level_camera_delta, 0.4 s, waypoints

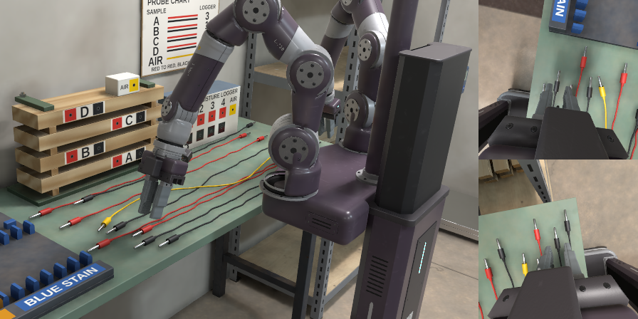R 320 571 1746, 22 93 28, 81 -1 -58, 24. L -150 572 1115, -22 93 -30, -80 0 60, 24. Base. Camera 651, 3 37 93, 100 -7 0

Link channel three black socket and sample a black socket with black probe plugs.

R491544495502501500500 L509544513500499500500
